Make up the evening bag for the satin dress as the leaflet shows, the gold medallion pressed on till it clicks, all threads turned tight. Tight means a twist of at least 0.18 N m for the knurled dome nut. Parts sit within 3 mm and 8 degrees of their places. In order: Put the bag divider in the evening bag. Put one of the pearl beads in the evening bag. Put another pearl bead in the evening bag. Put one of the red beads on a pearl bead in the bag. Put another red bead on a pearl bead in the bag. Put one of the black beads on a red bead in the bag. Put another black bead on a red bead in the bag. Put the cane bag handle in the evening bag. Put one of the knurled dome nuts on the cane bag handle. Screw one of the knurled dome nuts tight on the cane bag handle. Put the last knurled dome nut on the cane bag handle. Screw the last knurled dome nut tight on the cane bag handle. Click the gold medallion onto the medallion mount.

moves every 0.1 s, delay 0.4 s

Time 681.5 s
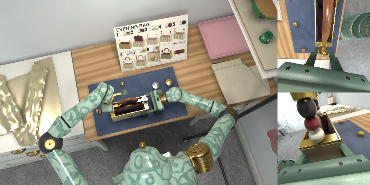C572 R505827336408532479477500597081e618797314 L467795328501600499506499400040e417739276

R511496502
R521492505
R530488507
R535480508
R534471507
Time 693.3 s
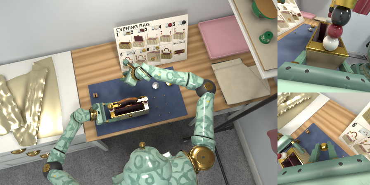C572 R484800370445580523538500593025e584761339 L475827330592533522523500403080e400802250

R531487468499518500500
R529489470499517499500
R521496477500513499500
R512505486500507499500
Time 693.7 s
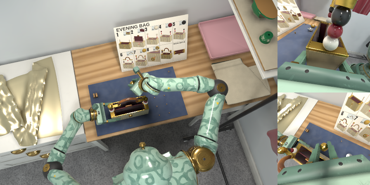C572 R496791357453580537562500578025e594753335 L475827330592533522523500403080e400802250

R505507494499503499500
hold
hold
hold
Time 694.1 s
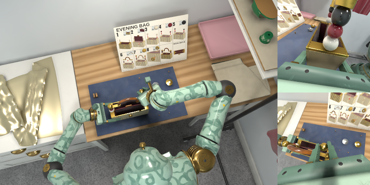C572 R508787345463580547579500562025e599748333 L475827330592533522523500403080e400802250

hold
hold
hold
hold
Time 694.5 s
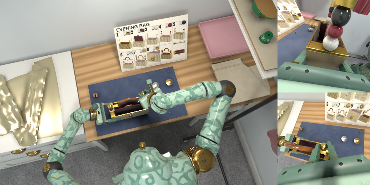C572 R509789344465581548580500560025e599748333 L475827330592533522523501403080e400802250

hold
R501499498
R503500497
R504500496
R504501495
R504501494
R504501495
R504500495
R504500495
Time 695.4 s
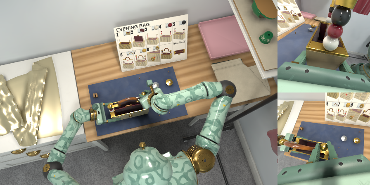C572 R510789343465581548580500560025e600749332 L475827330592533522523500403080e400802250

R504501495
R503503497
R502505498
R500505499
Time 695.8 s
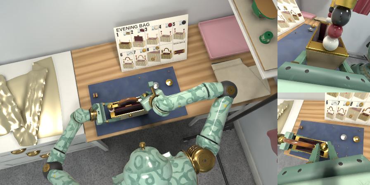C572 R511790341465580548580500560025e601749332 L475827330592533522523500403080e400802250

R500505499
R500505499
R501505499
R500505499
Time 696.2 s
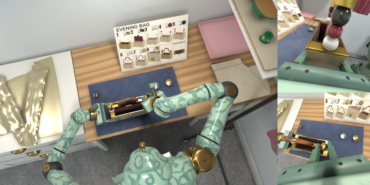C572 R512791340465581548580500560025e602750332 L475827330592533522523500403080e400802250

R500505499
R500499499
hold
hold
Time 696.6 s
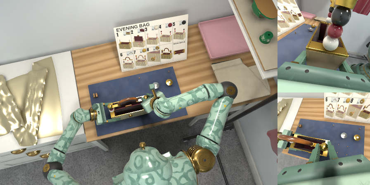C572 R512794340465581547580500560025e602751332 L475828330592533522523500403080e400802250

hold
hold
hold
R500500500500500500510
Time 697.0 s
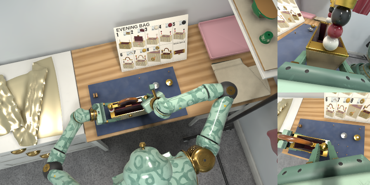C572 R512794340465581548580500560025e602751332 L475827330592533522523500403080e400802250

hold
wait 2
R501499499499500500500
R501499499495500497500
R500500499490500493500
